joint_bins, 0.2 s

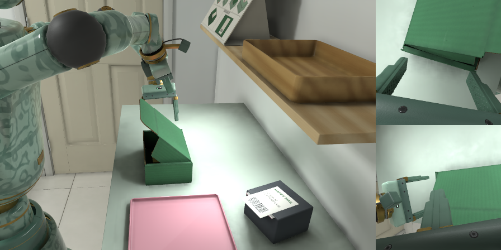R joints 128 21 -105 99 117 -66 92, 548 13 1053, 34 37 -87, 14 -93 -34, 0. L joints 118 39 -120 101 126 -54 -20, 532 122 901, 8 -41 -91, -99 -10 -4, 92. Torso joints 251. Base. Camera 467 -878 1366, 14 89 -43, 99 -14 3

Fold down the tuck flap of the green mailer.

128 127 128 127 128 128 128 0 119 117 130 114 136 119 118 214 128 128 128 128
